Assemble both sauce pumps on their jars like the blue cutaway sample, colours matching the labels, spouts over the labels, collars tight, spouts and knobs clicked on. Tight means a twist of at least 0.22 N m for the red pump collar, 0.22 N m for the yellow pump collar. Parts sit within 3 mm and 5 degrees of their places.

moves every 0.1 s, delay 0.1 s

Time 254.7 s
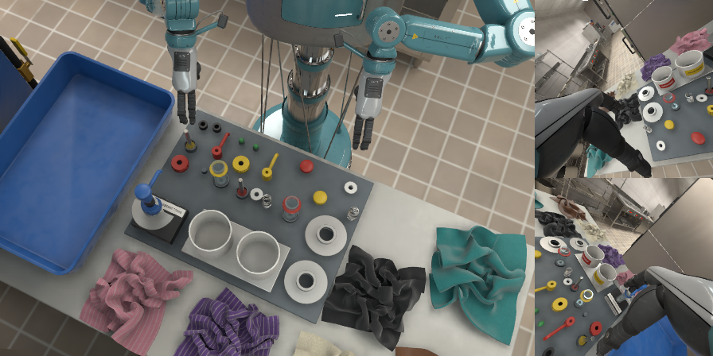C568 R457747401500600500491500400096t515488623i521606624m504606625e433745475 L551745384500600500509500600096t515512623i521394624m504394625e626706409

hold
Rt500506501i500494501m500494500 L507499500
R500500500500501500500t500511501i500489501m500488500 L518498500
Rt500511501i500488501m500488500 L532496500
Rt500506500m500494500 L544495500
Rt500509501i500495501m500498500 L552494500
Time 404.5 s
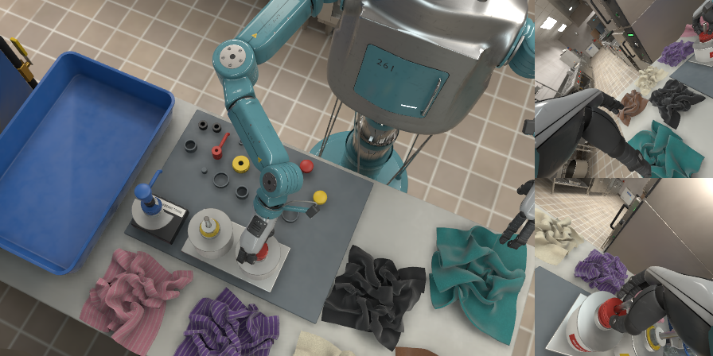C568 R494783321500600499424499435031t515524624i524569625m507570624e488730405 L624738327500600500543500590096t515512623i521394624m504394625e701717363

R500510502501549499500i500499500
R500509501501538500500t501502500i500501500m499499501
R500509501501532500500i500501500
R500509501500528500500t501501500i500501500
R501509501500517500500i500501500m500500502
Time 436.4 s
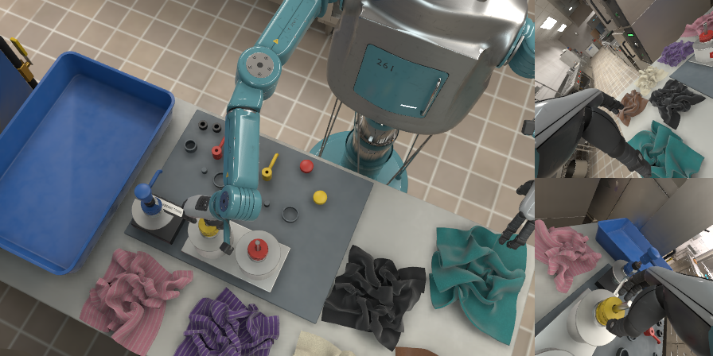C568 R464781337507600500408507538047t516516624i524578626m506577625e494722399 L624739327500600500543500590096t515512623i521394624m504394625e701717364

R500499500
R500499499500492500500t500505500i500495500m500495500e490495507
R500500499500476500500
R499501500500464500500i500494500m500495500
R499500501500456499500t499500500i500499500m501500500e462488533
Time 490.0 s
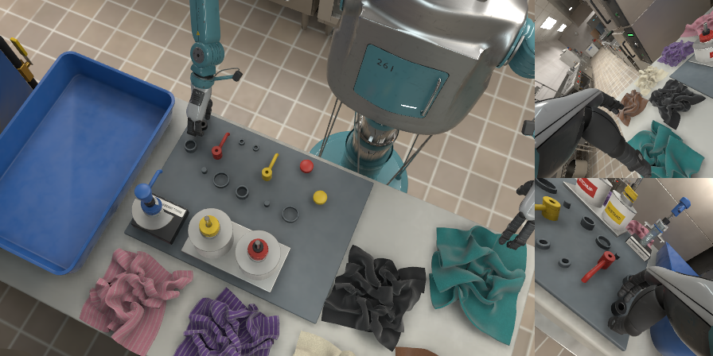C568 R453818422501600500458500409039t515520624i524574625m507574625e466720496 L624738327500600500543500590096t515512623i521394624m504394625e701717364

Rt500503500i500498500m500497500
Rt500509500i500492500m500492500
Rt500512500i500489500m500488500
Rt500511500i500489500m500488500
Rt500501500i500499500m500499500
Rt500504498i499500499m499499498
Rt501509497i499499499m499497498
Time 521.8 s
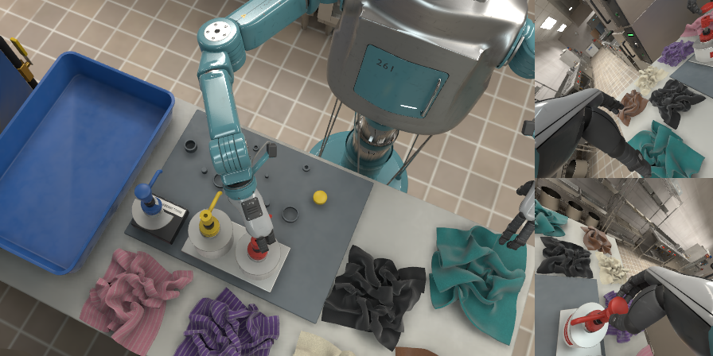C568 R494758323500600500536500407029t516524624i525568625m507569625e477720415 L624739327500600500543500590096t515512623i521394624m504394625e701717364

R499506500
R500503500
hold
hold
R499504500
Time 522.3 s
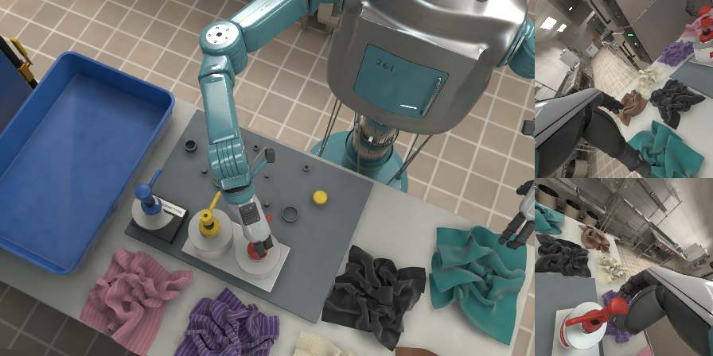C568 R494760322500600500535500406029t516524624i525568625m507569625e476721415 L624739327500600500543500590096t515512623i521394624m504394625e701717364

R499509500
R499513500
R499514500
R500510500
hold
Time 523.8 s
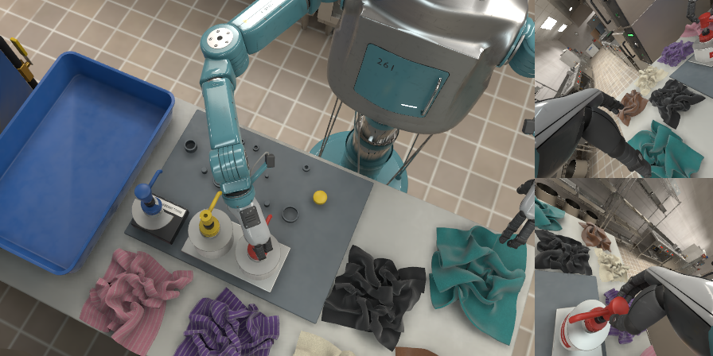C568 R494766323500600499535499406029t515524624i524568625m506569625e476725415 L624739327500600500543500590096t515512623i521394624m504394625e701717364

R499496500
R500493500
hold
hold
hold
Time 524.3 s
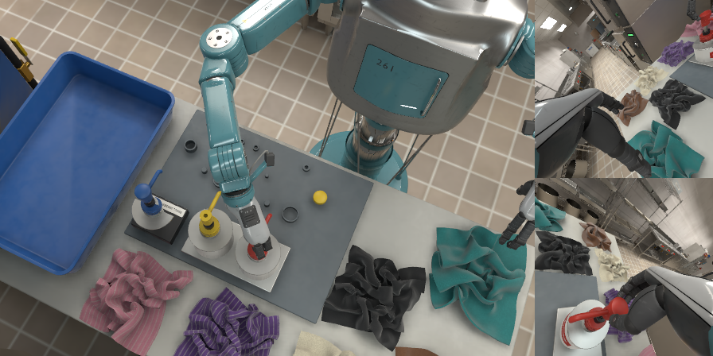C568 R494764323500600500535500406029t515524624i524568625m506568625e476724415 L624738327500600500543500590096t515512623i521394624m504394625e701717364

hold
R500502500
R500504500
R500504500
hold
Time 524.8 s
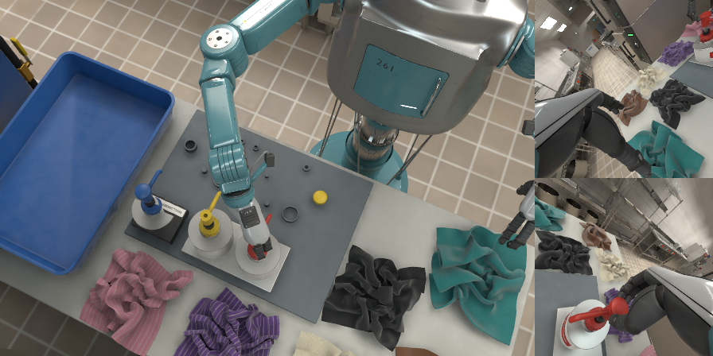C568 R494765322500600499535500406029t515524624i524568625m506568625e476724415 L624738327500600500543500590096t515512623i521394624m504394625e701717364

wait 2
Rt501514497i499493499m500493498
Rt500501500i500499500m500499500
Rt500499500i500501500m500501500
Rt500499500i500502500m500502500
Rt500499500i500502500m500502500
Rt500498500i500503500m500502500
Rt500492500i500508500m500508500
Ri500508500m500508500
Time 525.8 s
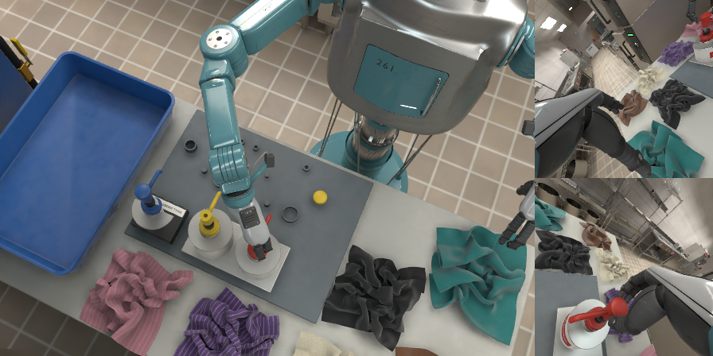C568 R494765322500600499535500406037t515521624i524572626m506572626e476724415 L624738327500600500543500590096t515512623i521394624m504394625e701717364

hold
Ri500503500
hold
hold
R500495500
R501486501
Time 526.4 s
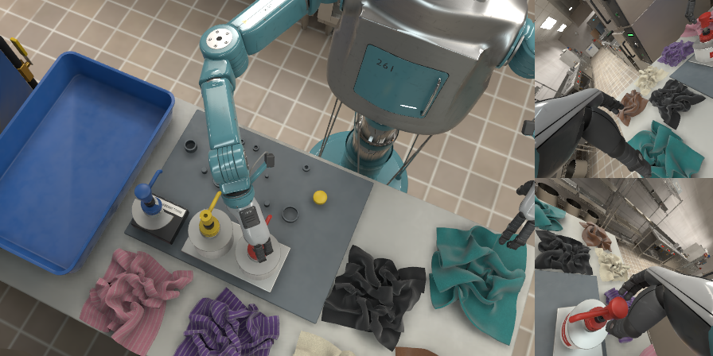C568 R494765322500600500535500406051t515514624i524580626m506580626e476724415 L624739327500600500543500590096t515512623i521394624m504394625e701717364

R506480506500502500500e495487505
R514479515500505500500
R523489524500508500500
R529505531500510500500
R531522533501511500500
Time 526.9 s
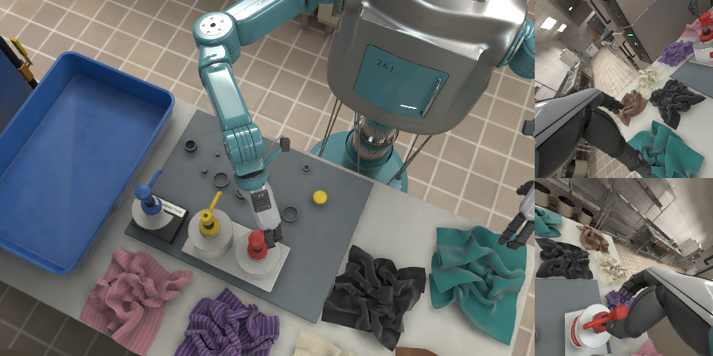C568 R502759332499600499525499403051t515514624i524580626m506580626e471720422 L624738327500600500543500590096t515512623i521394624m504394625e701717364

R530534530501510499500
R528540528501509499500
R526541527500509499500
R526541527500509500500
R526541527500509500500e503521502
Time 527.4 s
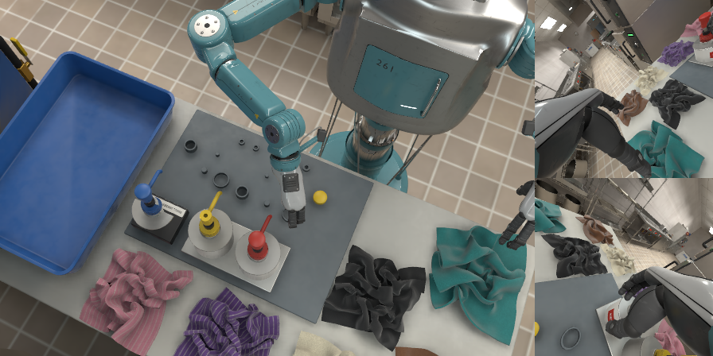C568 R517778347499600499508499400051t515514624i524580626m506580626e468729428 L624738327500600500543500590096t515512623i521394624m504394625e701717364

R527541527501509500500e505521499
R527541527501509499500
R526541527500509499500
R525540526500509500500
R521535522500507500500
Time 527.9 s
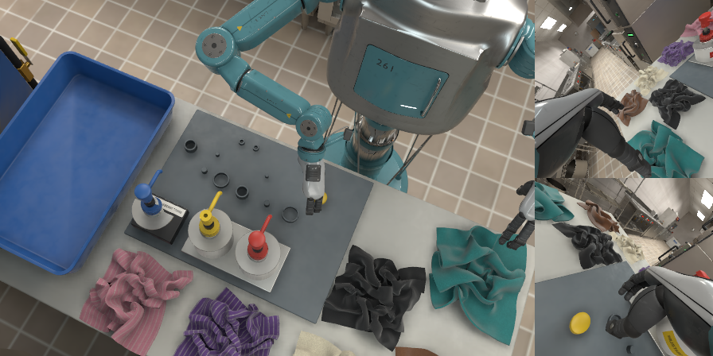C568 R531800361500600500492500400051t515514624i524580626m506580626e473744427 L624738327500600500543500590096t515512623i521394624m504394625e701717364

R516527516500505500500
R509517509500503500500
R504507504
hold
hold
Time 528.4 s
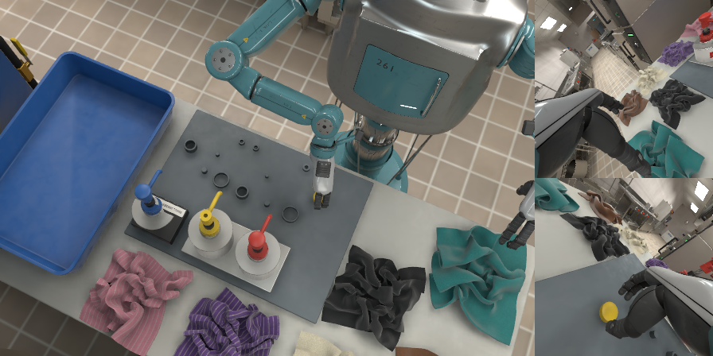C568 R535808365500600500487500401051t515514624i524580626m506580626e476750428 L624738327500600500543500590096t515512623i521394624m504394625e701717364

hold
R500509499e502501498
R501518499
R501520500
R501517501
R500511500
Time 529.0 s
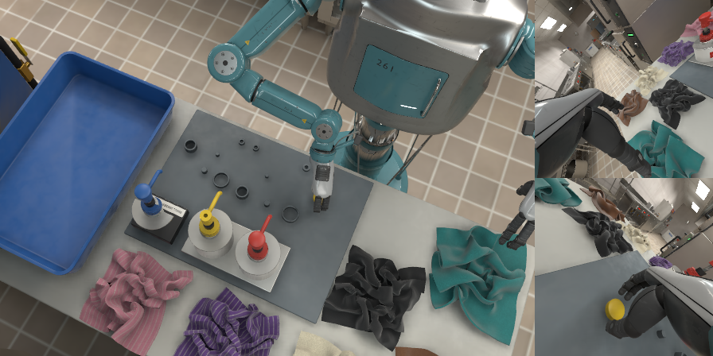C568 R536815365500600500487500401051t515514624i524580626m506580626e477753428 L624739327500600500543500590096t515512623i521394624m504394625e701717364

hold
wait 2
Rt500507500i500494500m500494500
Rt500512500i500488500m500488500
Rt500512500i500487500m500487500
Rt500511500i500494500m500494500
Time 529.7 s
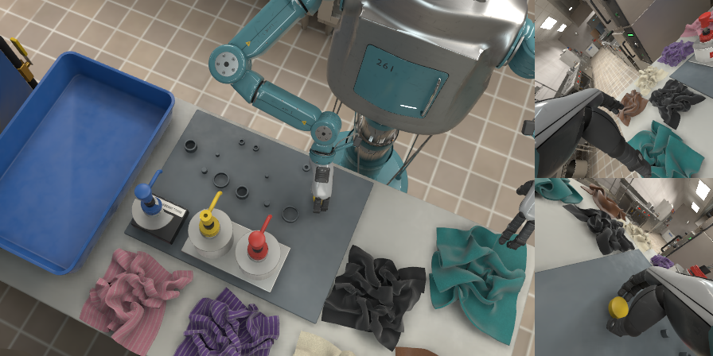C568 R536816365500600500487500401035t515521625i524572626m506572626e477754428 L624738327500600500543500590096t515512623i521394624m504394625e701717364

Rt500499500m500498499
Rt501509497i499495498m500494497
Rt502519495i498489497m500489496
Rt502527492i498487496m500487495
R499495500
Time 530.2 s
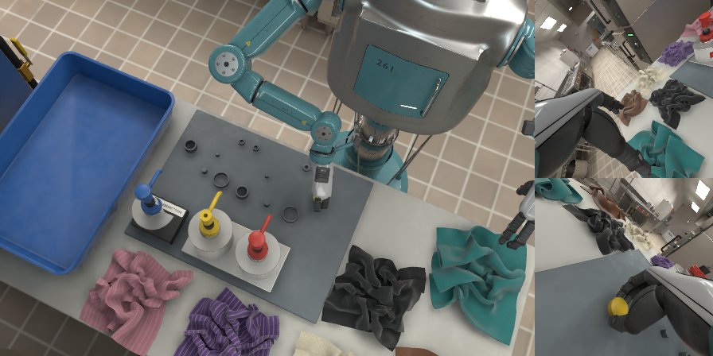C568 R536816365500600500487500401030t515523624i524568625m506568625e477754428 L624739327500600500543500590096t515512623i521394624m504394625e701717364

R499485500t502526492i498487497m499487496
R494472498
R486461494m499486495e488475499
R478455491e485468501
R473454489
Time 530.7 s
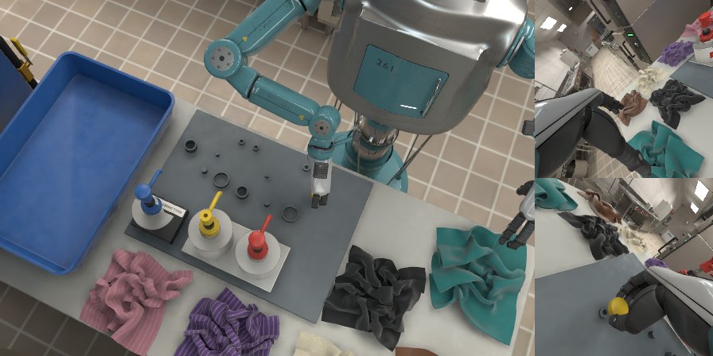C568 R532803363500600500487500401029t515524624i524568626m506568626e472744428 L624738327500600500543500590096t515512623i521394624m504394625e701717364

R470454488501500500500
R469453487
R468453487
R468453487
R466455486e492473509
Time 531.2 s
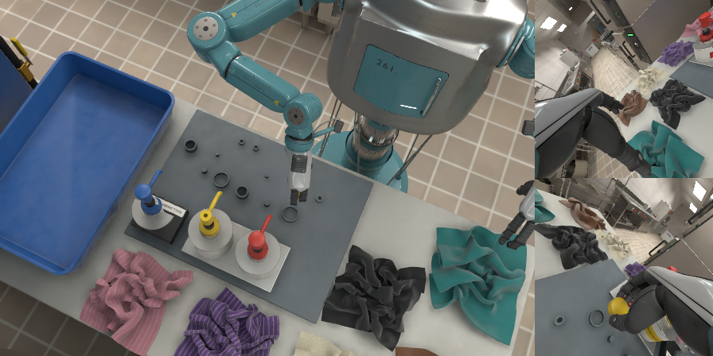C568 R516779357500600500487500401029t515524624i524568626m506568626e466729434 L624739327500600500543500590096t515512623i521394624m504394625e701717364

R463460485e494476508
R458468483e496483507
R452478480e497490506
R448486479e498493504
R447490479499501501500
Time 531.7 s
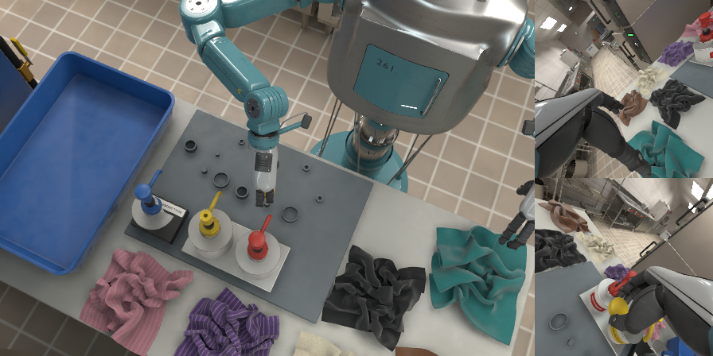C568 R494762348500600501487501401029t515524624i524568626m506568626e463721437 L624739327500600500543500590096t515512623i521394624m504394625e701717364

R448492479
R449493479
R455494482
R466496486
R479501492
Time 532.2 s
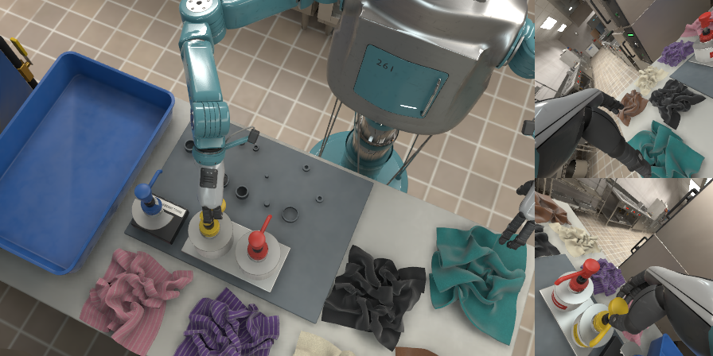C568 R468758338500600500486500401029t515524624i524568626m506568626e465720433 L624738327500600500543500590096t515512623i521394624m504394625e701717363

R491505496
R498506499
R500504500
hold
hold
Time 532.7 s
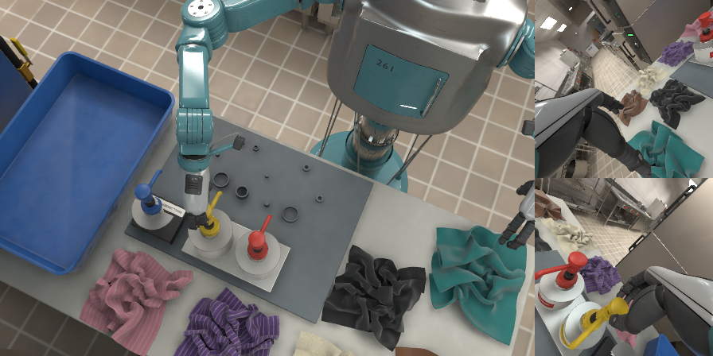C568 R464760337499600500486500401029t515524624i524568626m506568626e465721432 L624738327500600500543500590096t515512623i521394624m504394625e701717363

hold
R501504500
R501509499
R501513499t501526492i498486496m500487495
R500514500
R500510500
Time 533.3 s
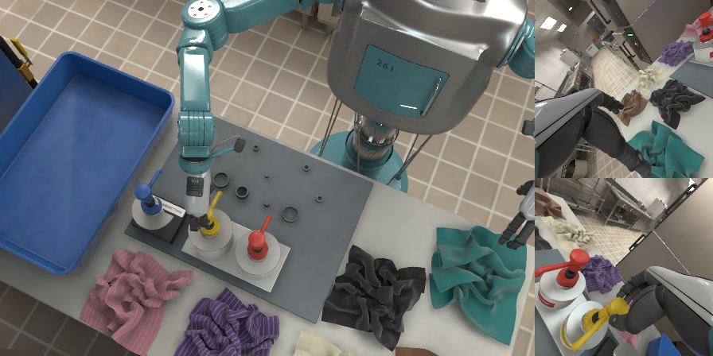C568 R465764336499600500486500401029t515524624i524568626m506568626e465723432 L624739327500600500543500590096t515512623i521394624m504394625e701717363

hold
hold
hold
R500505500
R500509500
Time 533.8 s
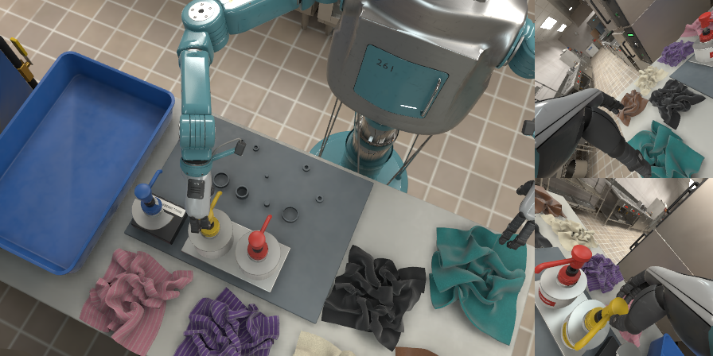C568 R465765336499600500486500401029t514524624i524568626m506568626e465724433 L624738327500600500543500590096t515512623i521394624m504394625e701717363

R500513501
R499517501
R499517500
R499515501t504527492m500486495
R499507501t504528491i498486496
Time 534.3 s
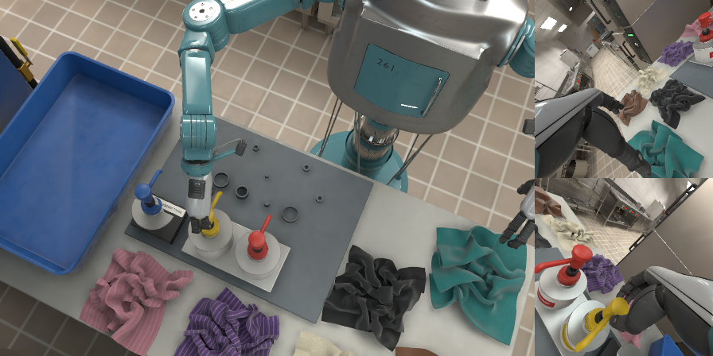C568 R465766336499600498486498401029t514524624i524567625m506568625e465725433 L624738327500600500543500590096t515512623i521394624m504394625e701717364

R498499501e500496499
R499496500e500494498
R500493500e500495499
Re500498499
hold
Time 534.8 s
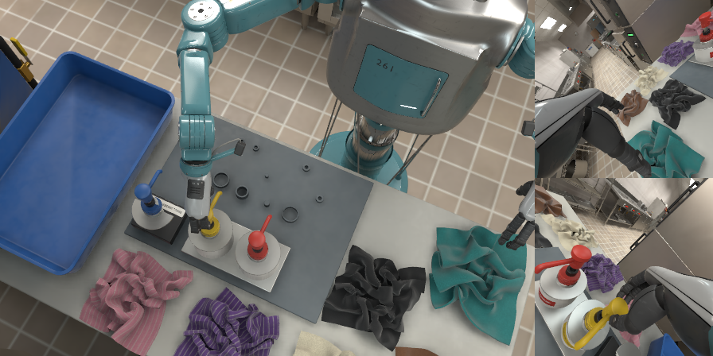C568 R465764336499600500486500401029t515524624i524567625m506568625e465723432 L624739327500600500543500590096t515512623i521394624m504394625e701717364

hold
R500502500t502527492
R500505500
hold
hold
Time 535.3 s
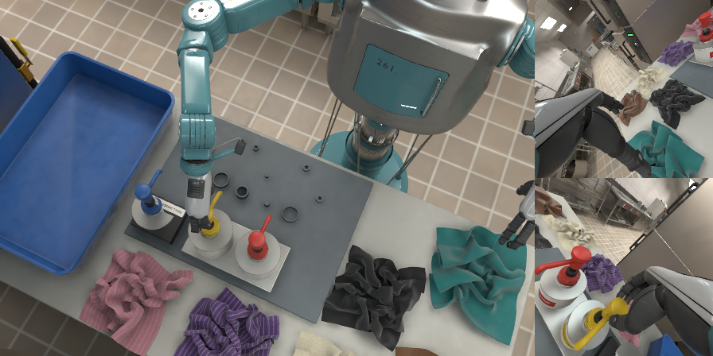C568 R465765336499600500486500401029t515524624i524567625m506568625e465723433 L624738327500600500543500590096t515512623i521394624m504394625e701717364

hold
Rt502520494i499490497m500490496
Rt500507499i500497499m500496499
Rt500499500i500501500m500501500
Rt500499500m500501500
Rt500499500i499502500m500502500
Rt500498500i500502500m500502500
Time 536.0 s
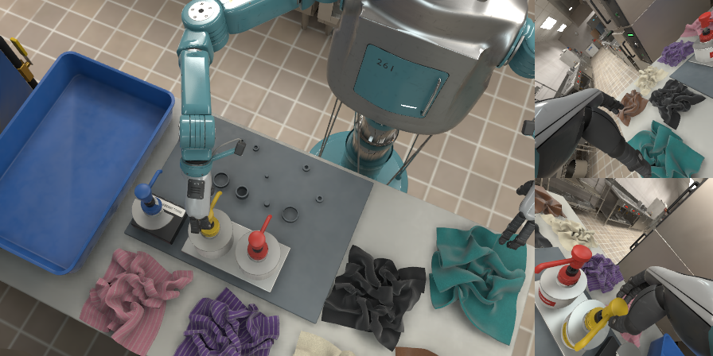C568 R465765336499600500486500401034t514521625i524570626m506570626e465723433 L624738327500600500543500590096t515512623i521394624m504394625e701717364

Rt500495500i500506500m500506500
Rt501491500i500511500m500510500
Rt501488500i500514500m500514500
hold
Rt500495500
Rm501501500
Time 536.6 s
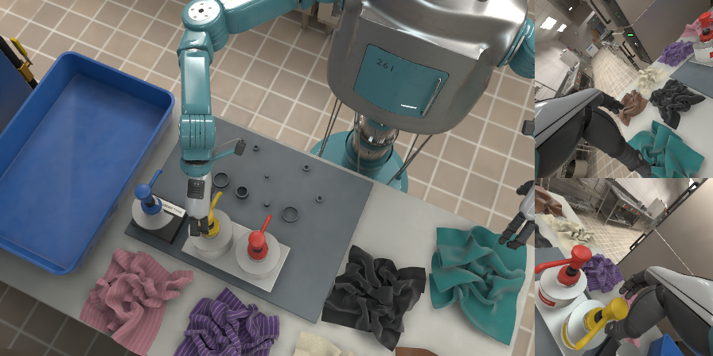C568 R465765336499600500486500401061t515509625i524584626m506585626e465723432 L624738327500600500543500590096t515512623i521394624m504394625e701717364

R500499501
R501490502
R502479505
R508472518
R515470532
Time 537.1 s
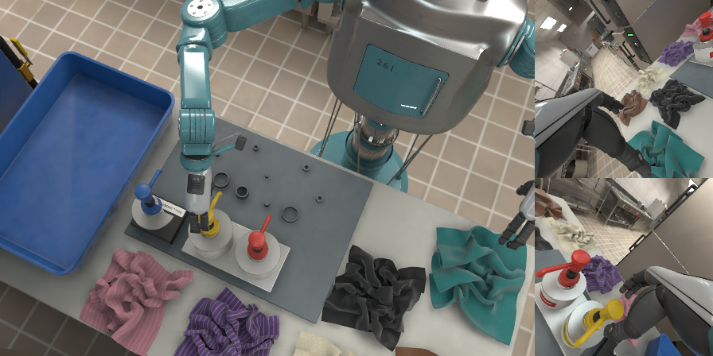C568 R466758340499600500486500401063t515508625i524585626m507585626e464721435 L624739326500600500543500590096t515512623i521394624m504394625e701717364

R520475544e487488538
R521480548
R518486541
R514490529
R508496515
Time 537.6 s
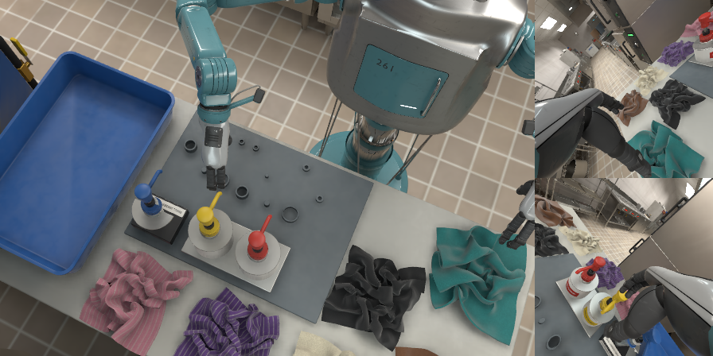C568 R475748360499600499486499401063t515508625i524585626m507585626e459717453 L624738327500600500543500590096t515512623i521394624m504394625e701717364

R503499505
hold
hold
hold
hold
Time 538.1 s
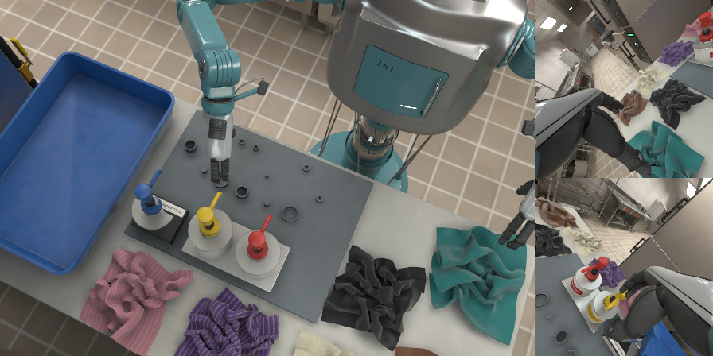C568 R476748361499600500486500401063t515508625i524585626m507585626e459717453 L624738327500600500543500590096t515512623i521394624m504394625e701717363

hold
hold
hold
hold
hold
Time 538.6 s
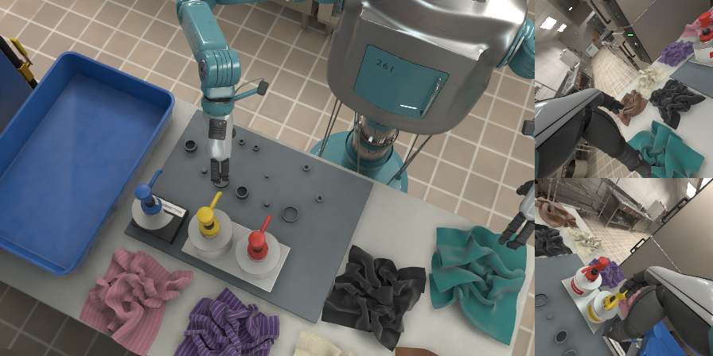C568 R476748361499600500486500401063t515508625i524585626m507585626e459717453 L624738327500600500543500590096t515512623i521394624m504394625e701717363

done
